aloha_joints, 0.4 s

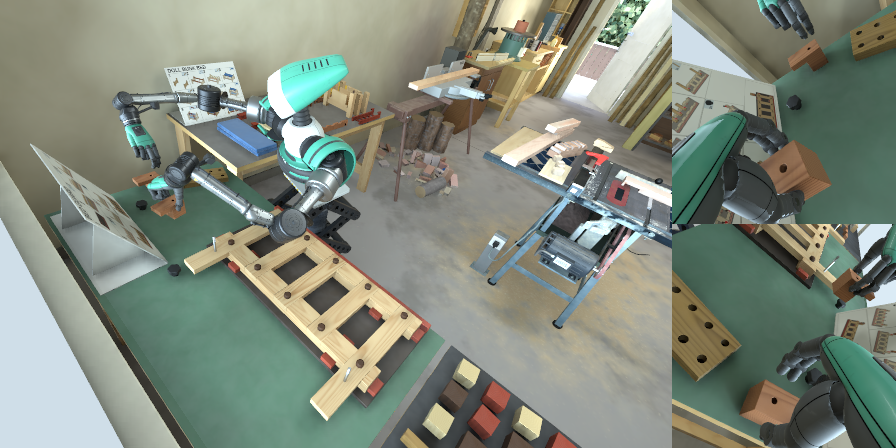R joints 107 45 -86 60 126 -93 -83, 590 -246 108, 0 1 -100, -21 98 1, 54, tips 15 12 125, 23 82 126, 7 82 125, -10 40 66, -22 39 59. L joints 82 33 -44 88 81 -86 -21, 590 93 146, 2 -1 -100, -42 91 -2, 38, tips 15 -22 124, 24 -75 125, 7 -75 125, -10 -43 56, -22 -42 50. Torso joints 162. Base. Camera 703 1003 849, -51 -57 -65, -82 55 16
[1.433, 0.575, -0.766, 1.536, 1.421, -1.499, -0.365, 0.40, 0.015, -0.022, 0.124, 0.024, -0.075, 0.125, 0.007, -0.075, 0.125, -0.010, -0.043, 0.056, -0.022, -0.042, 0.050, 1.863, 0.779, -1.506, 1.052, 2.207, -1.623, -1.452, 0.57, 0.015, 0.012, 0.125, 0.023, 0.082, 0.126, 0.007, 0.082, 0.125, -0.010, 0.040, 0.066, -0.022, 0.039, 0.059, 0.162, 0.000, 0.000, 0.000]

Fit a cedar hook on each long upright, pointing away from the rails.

[1.411, 0.756, -0.641, 1.548, 1.553, -1.615, -0.498, 0.24, 0.017, -0.050, 0.116, 0.022, -0.061, 0.122, 0.006, -0.061, 0.121, -0.010, -0.044, 0.056, -0.021, -0.041, 0.051, 1.851, 0.653, -1.498, 0.907, 2.189, -1.660, -1.532, 0.57, 0.015, 0.012, 0.125, 0.023, 0.082, 0.126, 0.007, 0.082, 0.125, -0.010, 0.040, 0.066, -0.021, 0.039, 0.059, 0.162, 0.000, 0.000, 0.000]
